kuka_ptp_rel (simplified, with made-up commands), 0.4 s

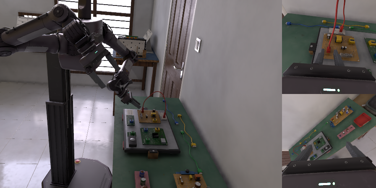R joints 88 136 -51 134 -72 29 -53, 307 -456 451, 64 8 -76, -27 -91 -32, 110. L joints 48 25 -100 113 -42 -101 150, 390 38 98, 78 16 -60, 21 -98 1, 30. Torso joints 831. Base. Camera 501 -1323 768, -7 92 -40, 99 11 9

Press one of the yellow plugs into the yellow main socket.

R: PTP_REL {A1 -0.07, A2 -0.12, A3 -0.01, A4 -0.05, A5 0.02, A6 -0.08, A7 0.05}
L: PTP_REL {A1 -14.02, A2 3.85, A3 20.50, A4 11.53, A5 5.22, A6 -3.01, A7 -22.94}
